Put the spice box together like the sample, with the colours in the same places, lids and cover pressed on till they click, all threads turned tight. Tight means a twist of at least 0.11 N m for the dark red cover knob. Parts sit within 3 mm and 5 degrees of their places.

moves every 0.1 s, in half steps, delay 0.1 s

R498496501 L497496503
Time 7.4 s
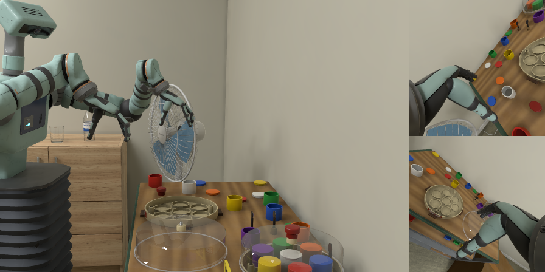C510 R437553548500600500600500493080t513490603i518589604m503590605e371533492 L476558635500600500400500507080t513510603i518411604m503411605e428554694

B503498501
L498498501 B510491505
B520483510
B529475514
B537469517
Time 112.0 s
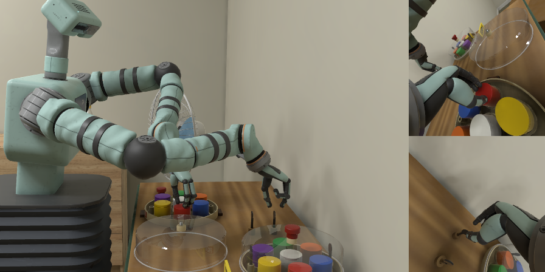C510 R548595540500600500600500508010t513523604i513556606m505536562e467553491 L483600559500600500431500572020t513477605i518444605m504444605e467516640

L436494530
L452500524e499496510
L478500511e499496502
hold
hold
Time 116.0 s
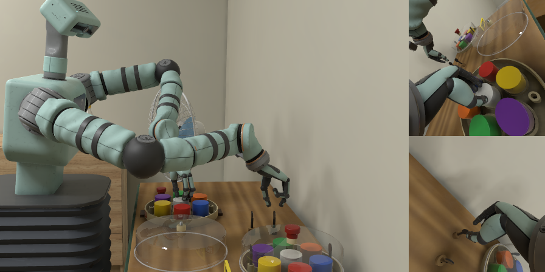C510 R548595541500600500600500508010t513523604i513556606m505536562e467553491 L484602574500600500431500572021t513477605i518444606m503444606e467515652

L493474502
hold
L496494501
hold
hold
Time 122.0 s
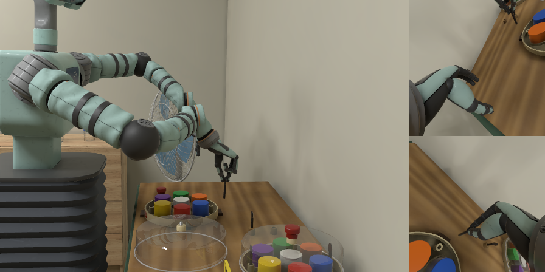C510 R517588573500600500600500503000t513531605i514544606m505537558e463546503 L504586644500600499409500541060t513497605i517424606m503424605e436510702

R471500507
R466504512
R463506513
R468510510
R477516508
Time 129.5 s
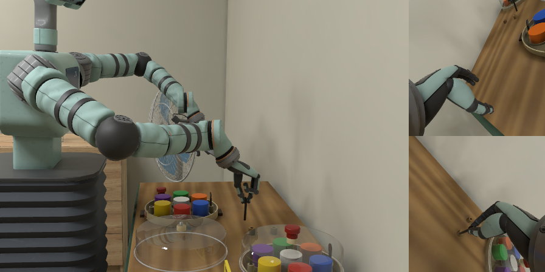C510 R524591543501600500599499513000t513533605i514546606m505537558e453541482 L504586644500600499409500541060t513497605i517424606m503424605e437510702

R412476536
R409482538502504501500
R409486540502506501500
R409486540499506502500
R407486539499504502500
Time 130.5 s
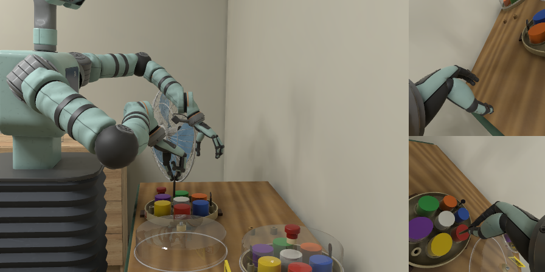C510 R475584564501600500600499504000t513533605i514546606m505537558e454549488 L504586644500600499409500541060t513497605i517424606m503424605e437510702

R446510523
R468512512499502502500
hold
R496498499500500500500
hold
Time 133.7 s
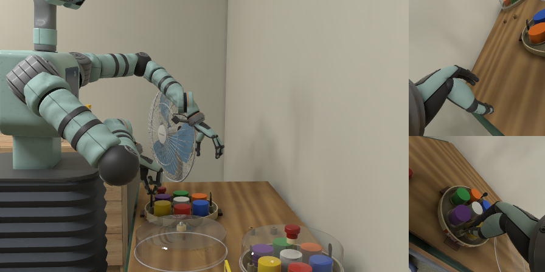C510 R462598572500600500600500503000t513533605i514546606m505537558e452560498 L504586644500600499409500541060t513497605i517424606m503424605e437510702

R498508499
R498504499
R498502499
hold
hold
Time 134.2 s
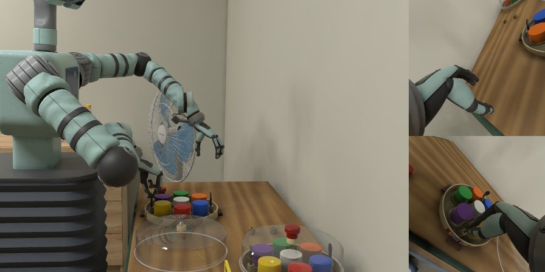C510 R462601572500600500600500503000t513533605i514546606m505537558e451561498 L504586644500600499409500541060t513497605i517424606m503424605e437510702

hold
Rt501502499i500498499
R499498498t500501500i500499500
Rt500499500i500501500
R498496499t500498500i500502500
Rt500497500i500502500
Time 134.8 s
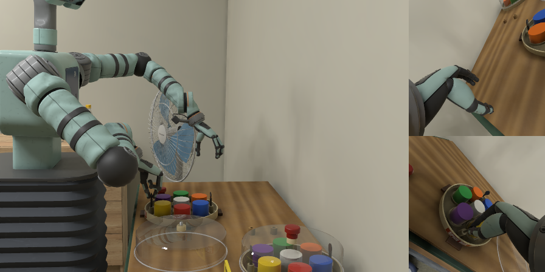C510 R462601572500600500600500503000t513531605i514547606m505537558e451561498 L504586644500600499409500541060t513497605i517424606m503424605e437510702

R498494499t500497500i500503500
R498490499t500492500i499508500m500500502
R498484499m500499503
R498474499e510490503
R499470498m500500502e512488503
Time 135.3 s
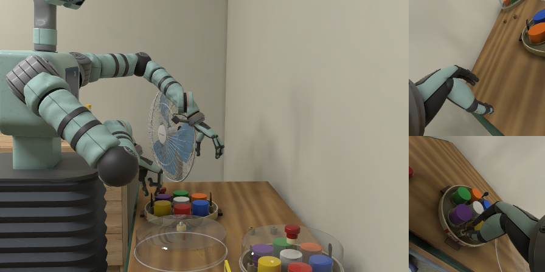C510 R462598572500600500600500503008t512524605i513554606m505536560e452560498 L504586644500600499409500541060t513497605i517424606m503424605e437510702

R499472498m500500502
R498476499
R498484499m500501501
hold
hold
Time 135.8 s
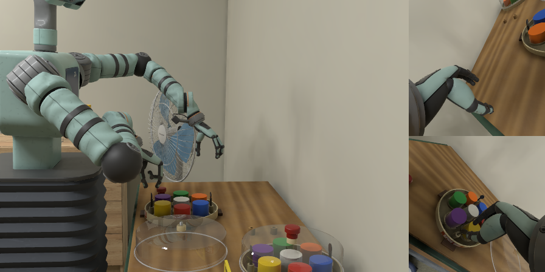C510 R462593572500600500600500503010t513523605i513556606m505537562e454559499 L504586644500600499409500541060t513497605i517424606m503424605e437510702

hold
hold
hold
hold
hold
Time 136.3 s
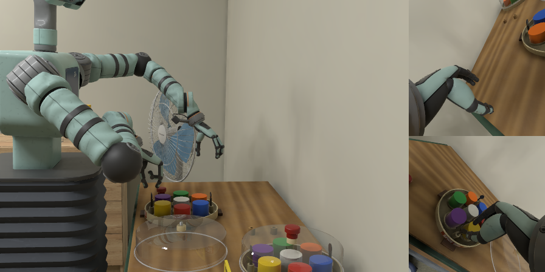C510 R462593572500600500600500503010t513523605i513556606m505537562e454559499 L504586644500600499409500541060t513497605i517424606m503424605e437510702

Rt500499500i500502500m500500501
Rt500492501i500510501m499500509
Rt500480502i500522501m498511529
Rt500472499i502527499m497536540
Rt500473497i503524497m499549534
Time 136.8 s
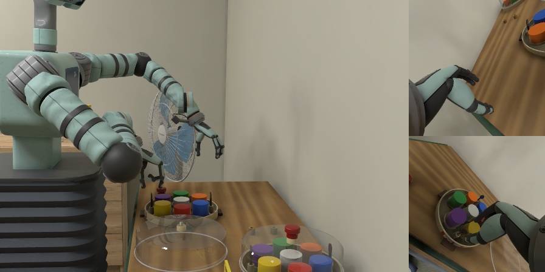C510 R462593572500600500600500503040t512507607i513575607m504545589e454559499 L504586644500600499409500541060t513497605i517424606m503424605e437510702

Ri505515497m500539516
Rm501523503
Rm500511499
Ri501500500m500507500
hold
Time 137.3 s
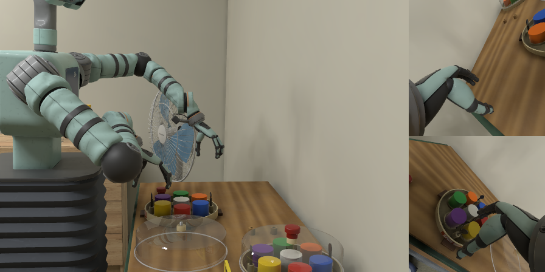C510 R462593572500600500600500503080t512490603i518589604m503588605e454559499 L504586644500600499409500541060t513497605i517424606m503424605e437510702

hold
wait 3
R506488493t500509501i500492501m500496500
R517480482500498500500t500515501i500486501m500490500
R535482464500494500500t500516501i500485501m500488500
R550490445500492500500t500513500i500488500m500488500
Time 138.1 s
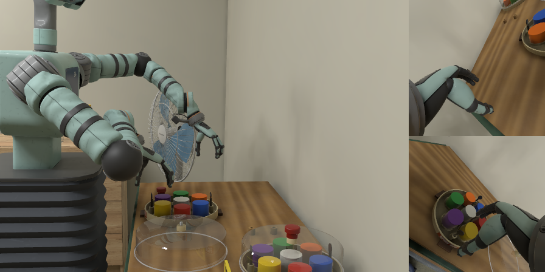C510 R466591570500600500600500504069t513499604i518579605m504584605e454554493 L504586644500600499409500541060t513497605i517424606m503424605e437510702

R556494430500488500500t500512500i500488500m500488500
R556496422500484500500t500507500i500495500m500488500
R551496418501484498500t500506500i500495500m500490500
R545496417502484499500i500497500m500495500
R536498412502482501500i500498500m500500499
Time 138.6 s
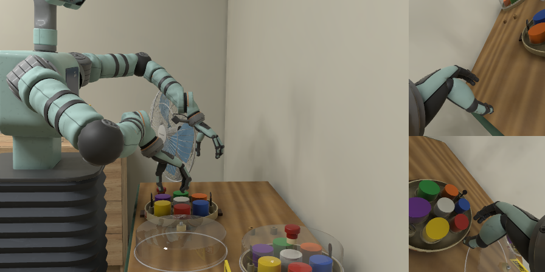C510 R481590549500600500599500517041t512512604i518567605m504567605e443538469 L504586644500600499409500541060t513497605i517424606m503424605e437510702

R528498410500482500500t500504500i500497500m500500499e443428441
R521498408500482500500t500501500i500499500m500499500
R512498408500484500500t500503500i500497500m500497501
R506498408500486500500t501500500i500499500m500501501
R499500413500488500500t500499500i500501500m500499500
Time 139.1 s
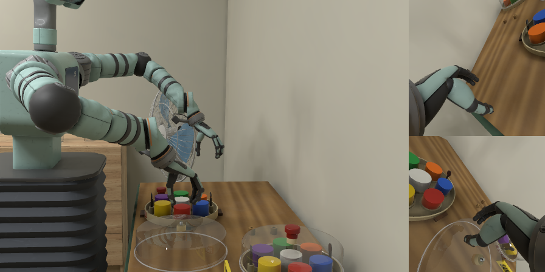C510 R488590523500600500594500533036t513516604i518563605m504565605e426519456 L504586644500600500409500541060t513497605i517424606m503424605e437510702

R495504432502492501500
R495508455502496501500
R497506481500498500500
hold
R498498501
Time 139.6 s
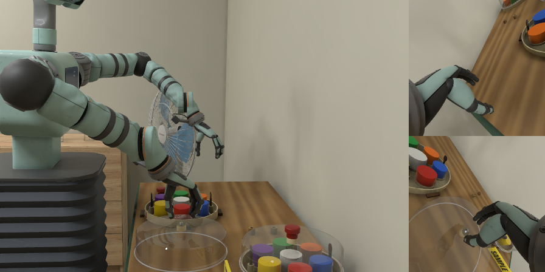C510 R488592510500600500592500538037t513515604i518565605m504565605e420513454 L504586643500600500409500541060t513497605i517424606m503424605e437510702

hold
R498498501t500503500i500497500m500497500
R495508503t500505500i500495500m500495500
R495518503i500495500
R498524501t500504500i500495500m500495500
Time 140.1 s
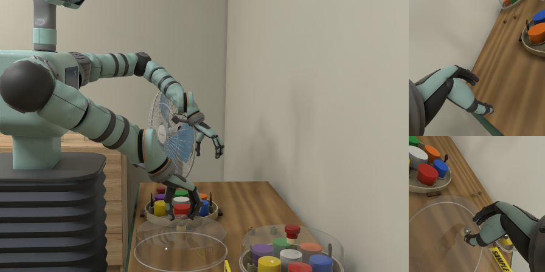C510 R487594510500600500592500538030t513518604i518561605m504561605e421515454 L504586644500600500409500541060t513497605i517424606m503424605e437510702

R498524501t500504500i500495500m500495500
R498518501t500504500i500495500m500495500
R498512501t500504500i500495500m500495500
R498506501t500504500i500494500m500495500
Rt500504500i500494500m500495500
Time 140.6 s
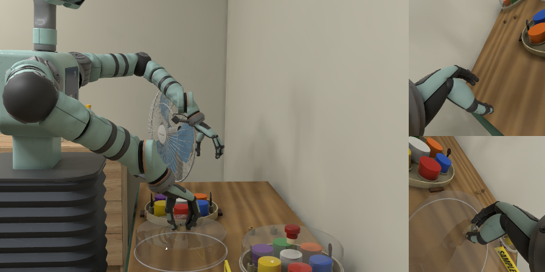C510 R487599510500600500592500538019t513522605i518555606m504554605e422518454 L504586643500600500409500541060t513497605i517424606m503424605e437510702

Rt500499500i500494500m500495500
Rt500499500i500492499m500499500
R496500499i500491499
R496498499i500491499
R496484499t500506499i500495498m500497499
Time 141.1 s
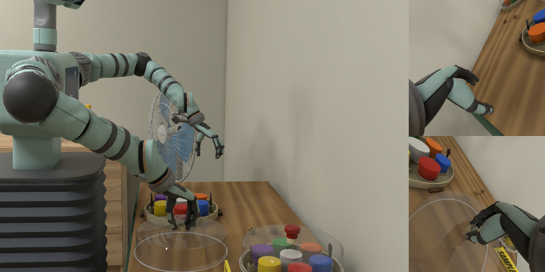C510 R488599510500600500592500538017t513521605i518550607m504552606e422518454 L504586644500600499409500541060t513497605i517424606m503424605e437510702

R496466499t501513497i499492497m500495499
R496456501t501517496i499493496m500495498
R498458501t502513497i499493497m500497499
R499474502t502513496i499492496m500496498
Rt502515496i499490497
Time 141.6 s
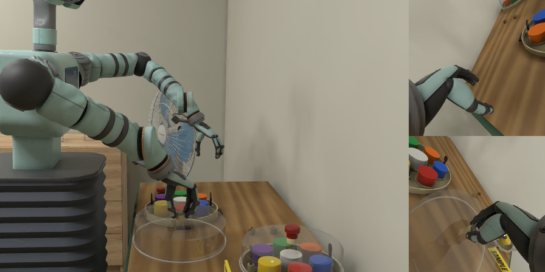C510 R487591510500600500592500538014t513523605i518550606m503550605e420512454 L504586644500600500409500541060t513497605i517424606m503424605e437510702

R498496501t502516495i499489496m500495498
Rt502517495i499488496
R499492502m501494498
R504480516
R509468536t501517495
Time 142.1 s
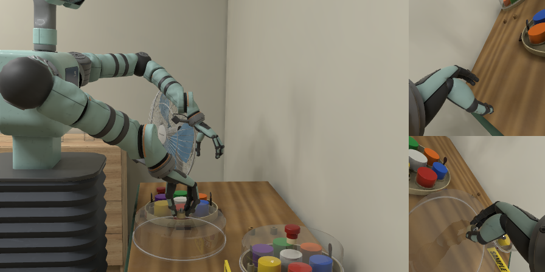C510 R488590510500600500592500538014t513523605i518549606m503550605e420512454 L504586643500600500409500541060t513497605i517424606m503424605e437510702

R516462562498500499500
R523462585497500497500
R522466595497500497500e570536531
R515466599497500497500
R505468603497498497500
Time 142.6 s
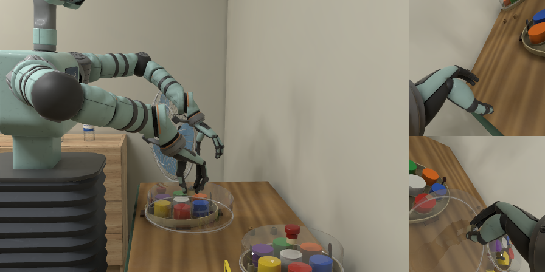C510 R493581531501600498592500538014t513523605i518549606m504550606e432518459 L504586643500600500409500541060t513497605i517424606m503424605e437510702

R497470603497498497500
R487474602497500497500
R479480600497500497500
R472494598496500499500
R467508593496500499500
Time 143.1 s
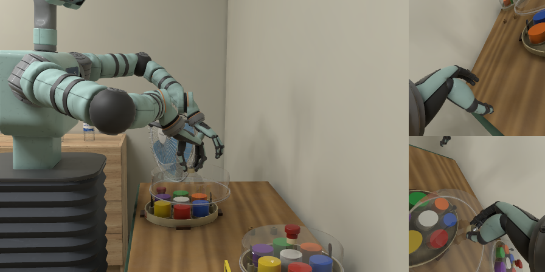C510 R490576562503600494592499539014t513523605i518549606m504550606e457529481 L504586644500600500409500541060t513497605i517424606m503424605e437510702

R469530577499500498500
R473548555499500498500
R481550530e507538535
R489544511e498528516
R494526500
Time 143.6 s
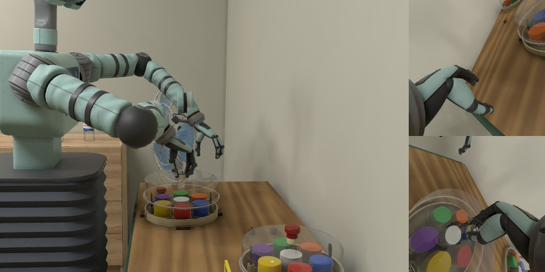C510 R485588575504600492592499538014t513523605i518549606m504550606e462539495 L504586644500600499409500541060t513497605i517424606m503424605e437510702

hold
hold
R498496499
Rt502517495m500493497
R500506500499500498500
R500514500
